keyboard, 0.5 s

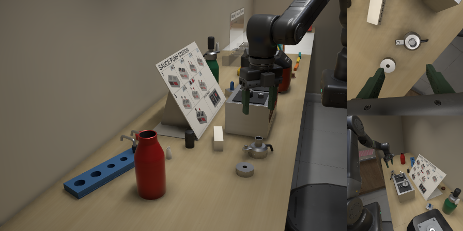R 233 363 871, 0 100 1, 96 -1 29, 72. Base. Camera 540, -2 40 92, 100 4 0

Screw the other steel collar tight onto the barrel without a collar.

> a38 f79 s58
